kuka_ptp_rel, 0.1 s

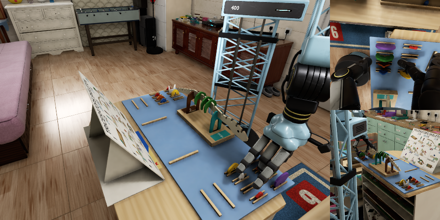R joints -29 66 -13 89 26 28 33, 730 237 863, 0 0 -100, 84 -54 0, 69, tips 0 -47 176, 30 122 159, 0 45 178, -30 122 159. Torso joints 727. Base. Camera 1263 129 1348, -74 -38 -56, -46 89 -1

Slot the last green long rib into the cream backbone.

PTP_REL {A1 0.12, A2 0.89, A3 0.20, A4 -0.60, A5 0.08, A6 -0.33, A7 0.00}
GRIP(69.6)
